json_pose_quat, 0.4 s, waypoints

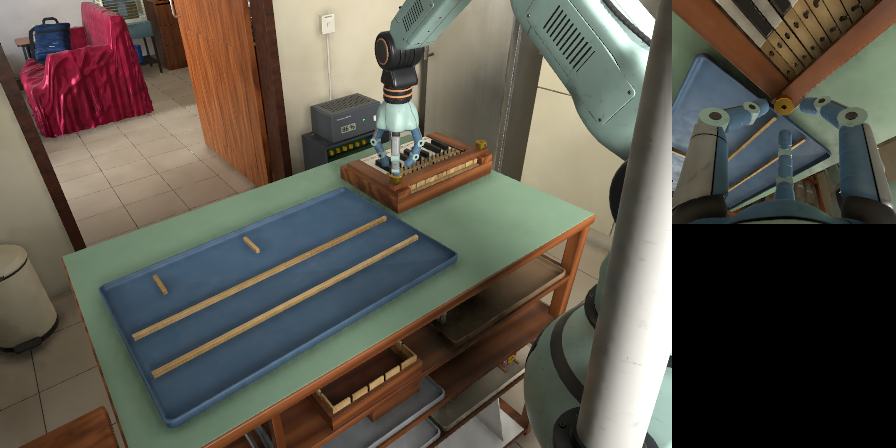R 572 -108 934, 0 0 -100, -96 -26 0, 42, tips 0 -29 147, 26 14 146, -24 16 146. Base. Camera -159 542 1415, 70 -46 -55, -57 -82 -5
{"arm": {"position": [0.572, -0.108, 0.934], "rotation": [0.001, -0.795, 0.607, -0.002], "gripper": 0.042, "thumb": [0.000, -0.029, 0.147], "index": [0.026, 0.014, 0.146], "middle": [-0.024, 0.016, 0.146]}, "base": [0.000, 0.000, 0.000]}

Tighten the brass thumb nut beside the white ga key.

{"arm": {"position": [0.545, -0.103, 1.020], "rotation": [0.000, -0.797, 0.604, -0.001], "gripper": 0.044, "thumb": [0.000, -0.030, 0.147], "index": [0.026, 0.015, 0.146], "middle": [-0.025, 0.016, 0.147]}, "base": [0.000, 0.001, 0.000]}
